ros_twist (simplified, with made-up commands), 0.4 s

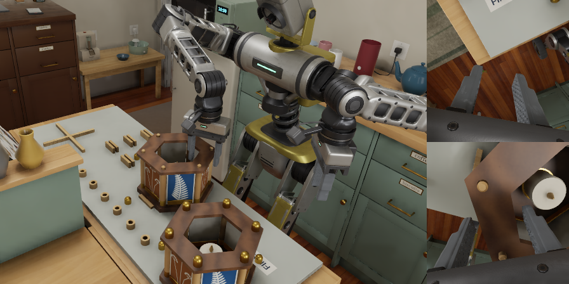R 408 80 145, 0 0 -100, 50 -86 0, 58. L 366 396 231, 0 -1 -100, -65 -76 0, 38. Base. Camera 1009 726 735, -60 -61 -52, -75 66 8

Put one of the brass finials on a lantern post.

right_twist: {linear: {x: 0.032, y: -0.003, z: 0.068}, angular: {x: 0.09, y: -0.16, z: 0.22}}
right_gripper: {position: 0.051}
left_twist: {linear: {x: 0.000, y: 0.000, z: 0.000}, angular: {x: 0.00, y: 0.00, z: 0.00}}
left_gripper: {position: 0.038}
cmd_vel: {linear: {x: 0.000, y: 0.000}, angular: {z: 0.000}}
